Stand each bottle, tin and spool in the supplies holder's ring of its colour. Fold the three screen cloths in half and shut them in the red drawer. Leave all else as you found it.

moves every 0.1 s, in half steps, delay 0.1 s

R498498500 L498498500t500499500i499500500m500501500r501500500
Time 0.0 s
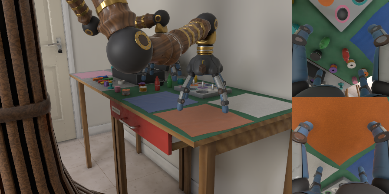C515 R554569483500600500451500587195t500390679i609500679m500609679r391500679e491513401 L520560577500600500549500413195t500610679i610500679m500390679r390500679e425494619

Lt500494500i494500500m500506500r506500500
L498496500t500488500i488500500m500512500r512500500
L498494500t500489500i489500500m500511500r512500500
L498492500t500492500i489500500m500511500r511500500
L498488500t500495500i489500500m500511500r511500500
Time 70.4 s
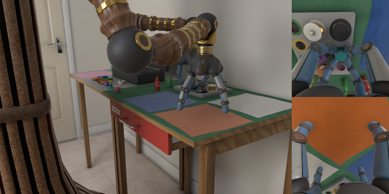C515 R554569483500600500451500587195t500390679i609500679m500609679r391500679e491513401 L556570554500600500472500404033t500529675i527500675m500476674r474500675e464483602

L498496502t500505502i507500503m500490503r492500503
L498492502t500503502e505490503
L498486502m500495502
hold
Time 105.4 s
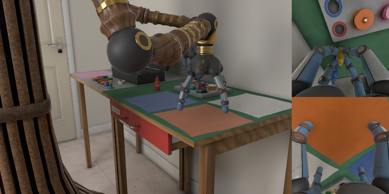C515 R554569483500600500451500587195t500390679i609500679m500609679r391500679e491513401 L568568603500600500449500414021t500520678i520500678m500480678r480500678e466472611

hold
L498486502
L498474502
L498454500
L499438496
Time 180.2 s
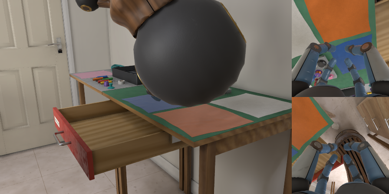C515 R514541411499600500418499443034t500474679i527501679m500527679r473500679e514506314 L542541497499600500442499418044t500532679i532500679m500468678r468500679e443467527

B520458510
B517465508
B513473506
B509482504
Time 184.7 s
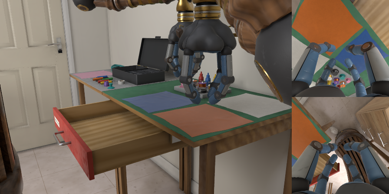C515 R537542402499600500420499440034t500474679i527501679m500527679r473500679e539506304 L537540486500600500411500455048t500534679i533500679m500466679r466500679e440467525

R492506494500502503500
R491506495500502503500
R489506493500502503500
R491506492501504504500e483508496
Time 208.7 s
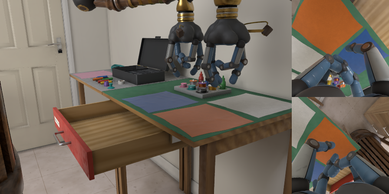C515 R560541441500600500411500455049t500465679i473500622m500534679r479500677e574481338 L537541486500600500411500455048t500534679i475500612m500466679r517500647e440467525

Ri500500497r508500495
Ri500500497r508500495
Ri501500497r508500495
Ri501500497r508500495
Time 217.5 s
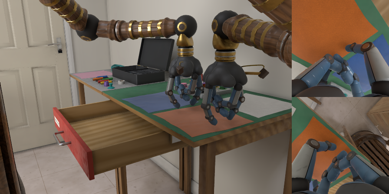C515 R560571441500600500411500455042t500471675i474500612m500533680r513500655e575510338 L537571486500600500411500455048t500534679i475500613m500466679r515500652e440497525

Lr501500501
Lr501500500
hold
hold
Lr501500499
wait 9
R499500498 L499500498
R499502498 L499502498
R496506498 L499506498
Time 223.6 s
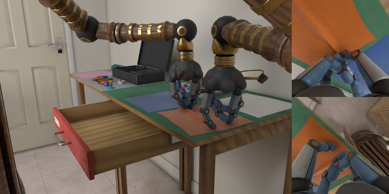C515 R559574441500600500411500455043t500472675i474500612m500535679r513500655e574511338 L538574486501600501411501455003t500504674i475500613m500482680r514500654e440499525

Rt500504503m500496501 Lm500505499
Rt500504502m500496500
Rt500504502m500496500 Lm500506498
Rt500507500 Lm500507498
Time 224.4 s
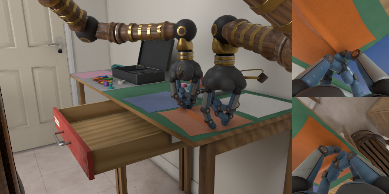C515 R559574441499600500411499455023t500490678i474500612m500533682r513500655e574511338 L537574486501600501411501455000t500504674i475500613m500487680r514500654e440499525

Rt500504498
Rt500502499m500496500
hold
Rm500496500
hold
Rm500496500
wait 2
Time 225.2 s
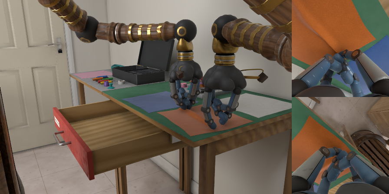C515 R559573441499600500411499455016t500496675i474500612m500532683r513500655e574511338 L537574486501600500411501455000t500505675i475500613m500489679r514500654e440499524

Rm500496500
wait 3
Rm500496500
hold
Rt500493502m500504500
hold
Rt500493502
Rt500493502m500504500
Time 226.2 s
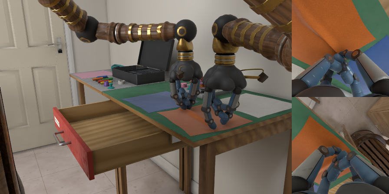C515 R559573441499600500411499455023t500491676i474500612m500533683r513500655e574511338 L537574486501600500411501455000t500505675i475500613m500489679r514500654e440499524

Rt500493502m500504500
Rt500493502m500504500
Rt500493501m500504499
Rt500493501m500503499
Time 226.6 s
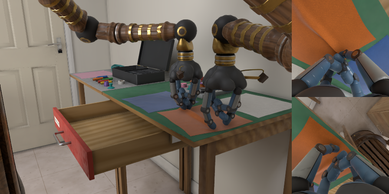C515 R559574441499600500411499455032t500483678i474500612m500535682r513500655e574511338 L537574486501600500411501455000t500505675i475500613m500489679r514500654e440499524

Rt500493501m500501499
Rt500493501m500499499
Rt500493501
Rt500493500
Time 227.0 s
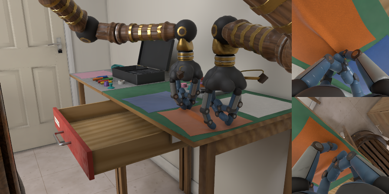C515 R560574441500600500411500455042t500474679i474500612m500535680r513500655e574511338 L537574486501600500411501455000t500505675i475500613m500489679r514500654e440499525

Rt500493500
Rt500493500
Rt500495500
Rt500498499
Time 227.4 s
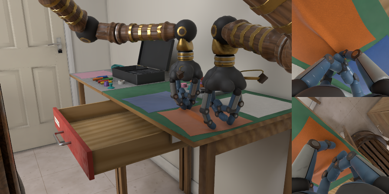C515 R559574441500600500411500455049t500466679i474500612m500535679r513500655e573511338 L537574486501600500411501455000t500505675i475500613m500489679r514500654e440499524

hold
Rt500502498
hold
Rt500503498
Rt500503498
Rt500502498
hold
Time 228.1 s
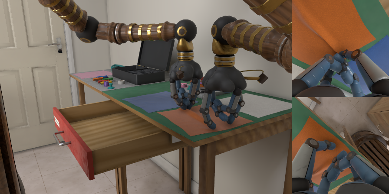C515 R559574441500600500411500455047t500468675i474500612m500535679r513500655e573511338 L537574486501600500411501455000t500505675i475500613m500489679r514500654e440499524

hold
R499502498498498501500t500499501
R500502500498498504500
R500502500498500504500
R500502500498500504500
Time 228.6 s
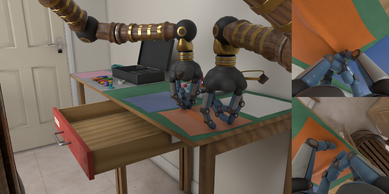C515 R560574441498600499411497454048t500467676i474500612m500535679r513500655e574511338 L537574486501600500411501455000t500505675i475500613m500489679r514500654e440499524

R500502500498500504500
hold
hold
R499500498500500500500
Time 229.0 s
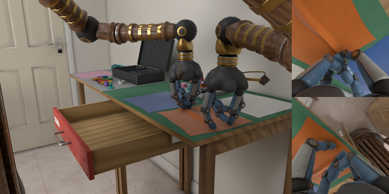C515 R560575441495600498411494454048t500467676i474500612m500535679r513500655e574511339 L537574486501600500411501455000t500505675i475500613m500489679r514500654e440499524

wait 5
R499502498
hold
hold
R499500498
hold
hold
hold
Rt500505504m500494501
hold
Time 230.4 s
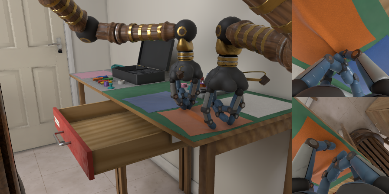C515 R560575441495600498411494454048t500467676i474500612m500535679r513500655e574511339 L537574486501600500411501455000t500505675i475500613m500489679r514500654e440499524

Rt500505504
R495506497t500505503m500494500
Rt500505503m500494500
Rt500505503m500494500
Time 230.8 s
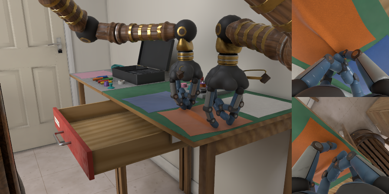C515 R560574441496600498411496455037t500472681i474500612m500529680r513500655e574511339 L537574486501600500411501455000t500505675i475500613m500489679r514500654e440499524

Rt500506502m500494500
Rt500512498m500494500
Rt500521491m500494500
Rt500521491m500494499
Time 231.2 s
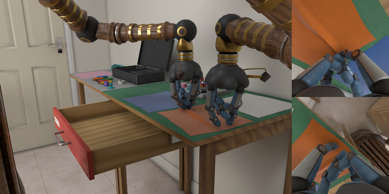C515 R561573441497600499411497455024t500477684i474500612m500521681r513500655e574510339 L537574486501600500411501455000t500505675i475500613m500489679r514500654e440499524

Rt500520490m500493499
Rt500507496m500494499 Lm500503499
Rt500500499m500493498
Rt500498500m500492497
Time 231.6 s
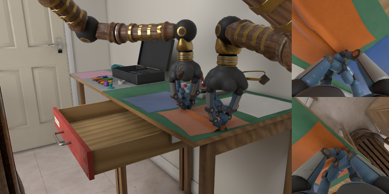C515 R559574441495600498411494454000t500497675i474500612m500515680r513500655e574511339 L537574486501600501411501455000t500505675i475500613m500489679r514500654e440499524

hold
hold
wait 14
R500500500 L497500497
R500498500 L497496497
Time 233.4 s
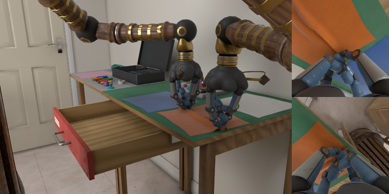C515 R559574441494600497411494454000t500495675i474500612m500513680r513500655e574511339 L537574486501600500411501455000t500505675i475500613m500489679r514500654e440499524

R500492500 L497490500
R500486500 L497486500
R499482498m500496498 L499482498
R497482497t500501499 L499482498
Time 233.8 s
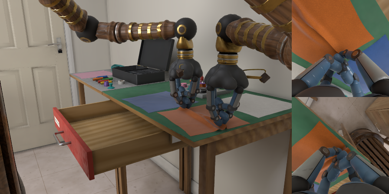C515 R560573441495600498411494454000t500494676i474500612m500511679r513500655e574511339 L537572486500600500411500455000t500506675i475500613m500489679r514500654e440498525

R499482498 L499482498
R499484498 L499482498498500501500
R497484500 L499482498
R499482498 L499484498
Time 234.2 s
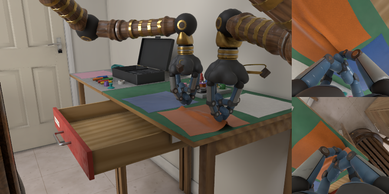C515 R560569441495600498411494454000t500494675i474500612m500511679r513500655e575509339 L537569486500600500411500455000t500506675i475500613m500489679r514500654e440497525

R499482498e511482507 L499484498
R499484498e516474507 L500484500
R499488498e516474507 L500488500
R499492498e515478506 L499492498
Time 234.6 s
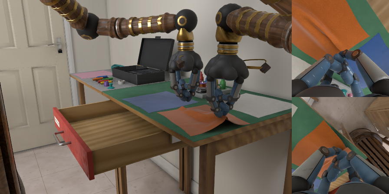C515 R559566441495600498411495454000t500494675i474500612m500511679r513500655e577506340 L537565486500600500411500455000t500506675i475500613m500489679r514500654e441496526

Re509486505
hold
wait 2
R502504499
R502508499
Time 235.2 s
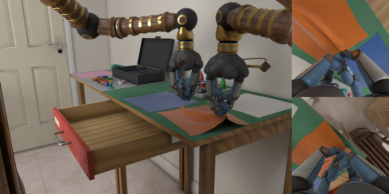C515 R559565441495600498411494454000t500494675i474500612m500511679r513500655e579503340 L537565486500600500411500455000t500506675i475500613m500489679r514500654e441495526

R500512500500500497500
R500516500502500496500
R500518500502500496500
R502518499502500496500
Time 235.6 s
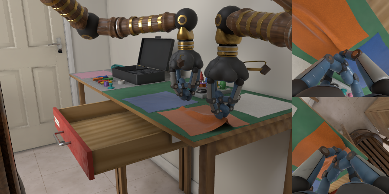C515 R560568441496600498411496454000t500494675i474500612m500511679r513500655e579504340 L537565486500600500411500455000t500506675i475500613m500489679r514500654e441495526

R500518500503500495500
R500518500
R500514500503500497500
R500510500
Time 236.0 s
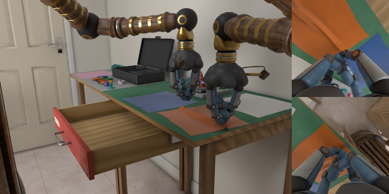C515 R561572441499600499411499454000t500494675i474500612m500511679r513500655e578505339 L537565486500600500411500455000t500506675i475500613m500489679r514500654e441496526

hold
hold
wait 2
Rt500490503m500506501
hold
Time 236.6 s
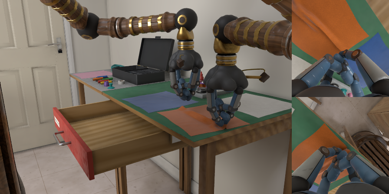C515 R561574442500600500411500454000t500494675i474500612m500510679r513500655e577506338 L537565486500600500411500455000t500506675i475500613m500489679r514500654e441496526

Rt500490503m500506501
Rt500490502m500506501
Rt500490502m500506501
Rt500490501m500506500
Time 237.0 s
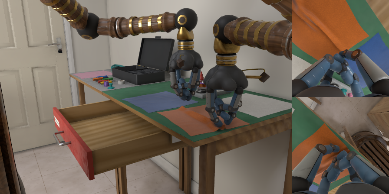C515 R561574442500600500411500454016t500481679i474500612m500517680r513500655e577506338 L537565486500600500411500455000t500506675i475500613m500489679r514500654e441496526

Rt500490501m500506500
Rt500495500m500506500
Rt500499498m500503499
Rt500502498
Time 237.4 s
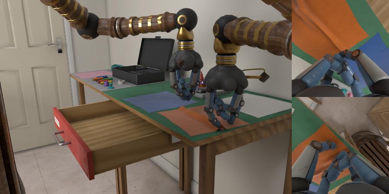C515 R561574442500600500411500454035t500469680i474500612m500524680r513500655e577506338 L537565486500600500411500455000t500506675i475500613m500489679r514500654e441496526

Rt500503497
Rt500504497
Rt500504497
hold
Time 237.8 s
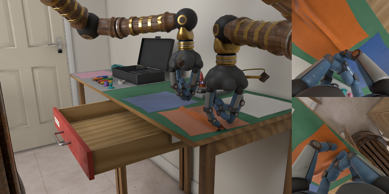C515 R561574442500600500411500454032t500474676i474500612m500525679r513500655e577506338 L537565486500600500411500455000t500506675i475500613m500489679r514500654e441496526

R499496498
R499492498 L499496498
R499486498 L499494498
R499482498 L497494500
R499480498 L497494500
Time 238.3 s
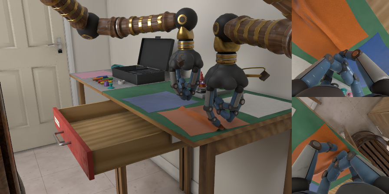C515 R561572442500600500411500454030t500475675i474500612m500525679r513500655e578506338 L537564486500600500411500455000t500506675i475500613m500489679r514500654e441495526

R497480500500502500500 L499494498500502500500
R497480500500510500500 L499494498500510500500
R496480498498518501500 L499494498500518500500
R495480497498520501500 L499494498500520500500e508482506
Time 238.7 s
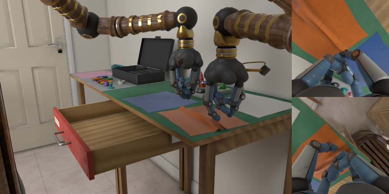C515 R561568442500600500410500456030t500475675i474500612m500525679r513500655e578505339 L537563486500600500410500456000t500506675i475500613m500489679r514500654e441495527

R495480497500520500500 L499494498502520499500
R496480495499520498500 L499492498502520499500
R493482495499518498500 L499494498500518500500
R493486495500514500500e504494505 L499496498500512500500
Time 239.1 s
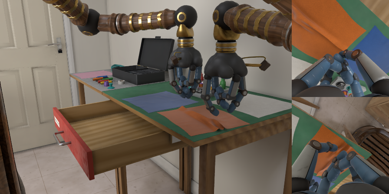C515 R560564441500600500405500470030t500475675i474500612m500525679r513500655e578506339 L537562486500600500404500470000t500506675i475500613m500489679r514500654e441491528

R495492497500510500500e510484502 L497496500500508500500
Re508488504
hold
hold
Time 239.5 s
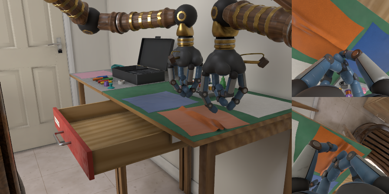C515 R559562441500600500402500480030t500475675i474500612m500525679r513500655e579504339 L537562486500600500402500479000t500506675i475500613m500489679r514500654e442490529

hold
R499498498 Li500500502r500500501
Lt500514506i509500525m500488504r485500514
Lt500543513i560500567m500463510r431500533
Lt500581509i633500562m500430508r379500520
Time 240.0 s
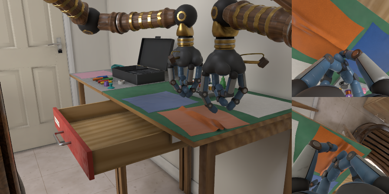C515 R559562441500600499402500479030t500475675i474500612m500525679r513500655e579504339 L537562486500600500402500479001t500509677i476500618m500488680r510500659e442490529

Lt500578500i649500524m500419498r367500488
Lt500558491i606500486m500442493r414500478
Li547500479m500465490r462500481
Li517500489r489500492
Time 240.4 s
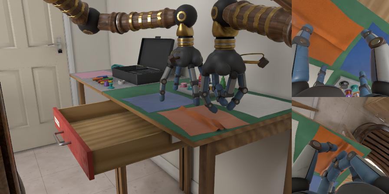C515 R559562441500600499402500479030t500475675i474500612m500525679r513500655e579504339 L537562486500600500402500479159t500592685i610500680m500414687r382500677e442490529

Lt500503498i512500490r491500493
Rt500499500i500500502r501500500 Li509500492r492500493
Rt500488505i509500525m500512504r485500513 Li507500494r493500494
Rt500462510i560500568m500540508r431500533
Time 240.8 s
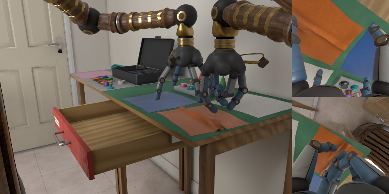C515 R559562441500600499402500479030t500475675i475500613m500525679r513500655e579504339 L537562486500600500402500479195t500610679i642500661m500391679r358500661e442490529

Rt500446509i633500562m500564505r379500521
Rt500441501i649500524m500564498r367500488
Rt500457495i606500486m500548492r414500477
Rt500472494i547500480r462500480
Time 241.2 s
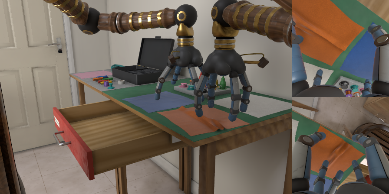C515 R559562441500600499402500479146t500419686i589500686m500584686r401500684e579504339 L537562486500600500402500479195t500610679i646500657m500391679r354500657e442490529

Rt500486496i516500490r486500490
Rt500494498i514500489r488500491
hold
Rt500507500m500498500 Lt500496500m500503500
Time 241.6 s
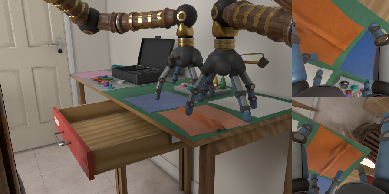C515 R559562441500600499402500479195t500391679i638500664m500609679r359500662e579504339 L537562486500600500402500479195t500610679i646500657m500391679r354500657e442490529

Rt500513500m500492500 Lt500490500m500508500
Rm500489500 Lt500487500m500512500
Rt500508499m500490499 Lt500490500m500511500
Rt500505499m500490499 Lt500493500m500511500
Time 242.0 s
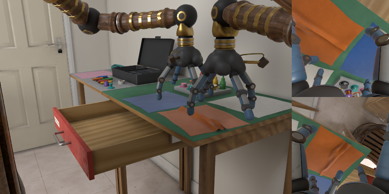C515 R559562441500600499402500479179t500402679i645500658m500601680r354500658e579504339 L537562486500600500402500479181t500600679i646500657m500399679r354500657e442490529

Rt500504500m500489500 Lt500495500m500511500
Rt500505500m500488500 Lt500495500m500511500
Rt500507500m500488500 Lt500494500m500511500
Rt500508500m500488500 Lt500493500m500511500
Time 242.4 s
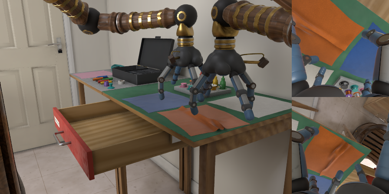C515 R559562441500600499402500479162t500408679i645500658m500589679r354500658e579504339 L537562486500600500402500479161t500592679i646500657m500412679r354500657e442490529

Rt500508500m500488500 Lt500492500m500511500
Rt500507500m500488500 Lt500492500m500511500
Rt500507500m500488500 Lt500492500m500512500
Rt500508500m500488500 Lt500492500m500512500
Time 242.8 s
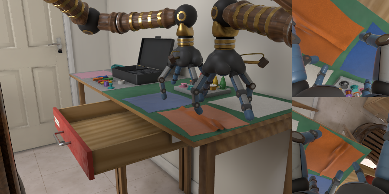C515 R559562441500600499402500479134t500419679i645500658m500572679r354500658e579504339 L537562486500600500402500479135t500581679i646500657m500427679r354500657e442490529

Rt500509500m500488500 Lt500492500m500512500
Rt500508500m500488500 Lt500492500m500512500
Rt500511500m500488500 Lt500489500m500512500
Rt500512500m500488500 Lt500488500m500513500
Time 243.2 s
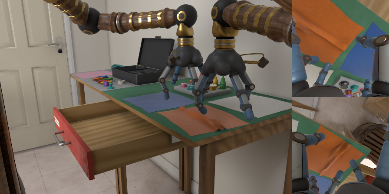C515 R559562441500600499402500479109t500429679i645500658m500558679r354500658e579504339 L537562486500600500402500479110t500571679i646500657m500441679r354500657e442490529

Rt500512500m500488500 Lt500488500m500513500
Rt500512500m500495500 Lt500488500m500506500
Rt500512500m500495500 Lt500488500m500505500
Rt500512500 Lt500488500
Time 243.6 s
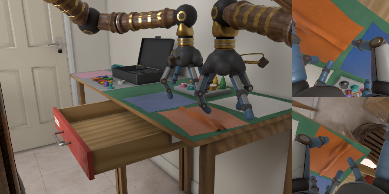C515 R559562441500600499402500479083t500443679i645500658m500545679r354500658e579504339 L537562486500600500402500479084t500558679i646500657m500455679r354500657e442490529

Rt500501500m500495499 Lt500498499m500506498
Rt500507497i496500504m500485495r503500502 Lt500492497i497500503m500515495r503500503
Rt500504500i501500500m499500500r500500499 Lt500496500i500499500m499500500r501500500
Rt500506499i499500501m500495499r501500501 Lt500494499i499500501m500505498r501500501
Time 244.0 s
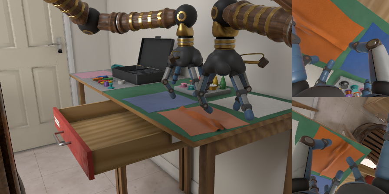C515 R559562441500600499402500479065t500454678i645500658m500538678r355500659e579504339 L537562486500600500402500479064t500546678i646500658m500463677r354500658e442490529

Rt500498501i501500498m500507502r497500498 Lt500502501i501500499m500493502r498500498
Rt500499501m500502501r499500499 Lt500500501
Rt500500501i505500496m500505501 L499500498m500494502
R499500498i505500496m500503501 Li502500498r497500497
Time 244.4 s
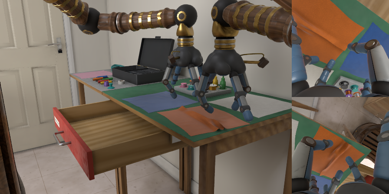C515 R559562441500600499402500479063t500457678i641500662m500539678r354500658e579504339 L537562486500600500402500479062t500543678i645500659m500461678r356500659e442490529

R499502498 L499500498
R496502498 L499502498
R496502498 L499502498
L499502498
